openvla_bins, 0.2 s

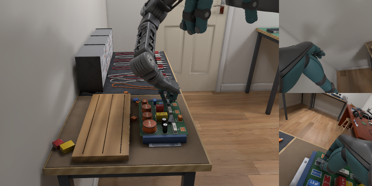R 122 32 962, 3 75 66, 100 0 -4, 1, tips 16 35 124, 16 57 125, 6 45 63, -10 43 56. L 119 -107 326, 1 89 45, 90 -21 38, 96, tips 15 12 123, 21 -106 124, 4 -106 125, -13 -107 122. Base. Camera 514, -1 -89 -45

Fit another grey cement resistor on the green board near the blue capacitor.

128 128 127 128 128 128 0 128 128 128 128 128 128 128 128 128 128 128 128 128 128 128 128 128 128 255 128 128 128 128 128 128 128 128 128 128 128 128 128 128 128
